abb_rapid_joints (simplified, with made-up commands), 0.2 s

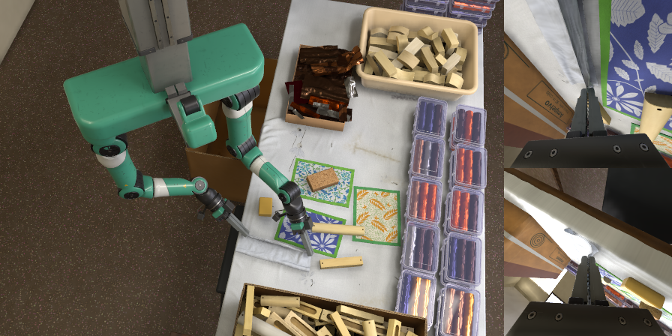R joints -78 -6 80 -63 -47 48, 229 117 31, 75 42 -51, -65 57 -50, 2. L joints 21 -6 94 14 -47 26, 388 298 33, 68 6 -73, -59 63 -50, 2. Torso joints 310. Base. Camera 905 -160 1845, -44 20 -88, 40 92 0
T_ROB_R: MoveAbsJ [-77.7,-5.8,79.9,-62.8,-46.5,47.7], v10, fine, tool0;
T_ROB_R: g_MoveTo 1.7;
T_ROB_L: MoveAbsJ [20.5,-5.6,93.6,14.3,-46.7,25.8], v10, fine, tool0;
T_ROB_L: g_MoveTo 1.5;
Set_torso [310.1];
Set_base [0.0,0.0,0.0];

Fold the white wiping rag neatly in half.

T_ROB_R: MoveAbsJ [-77.8,-5.4,79.3,-63.1,-46.9,48.3], v20, fine, tool0;
T_ROB_R: g_MoveTo 11.7;
T_ROB_L: MoveAbsJ [20.4,-5.7,93.6,14.2,-46.5,25.9], v10, fine, tool0;
T_ROB_L: g_MoveTo 11.5;
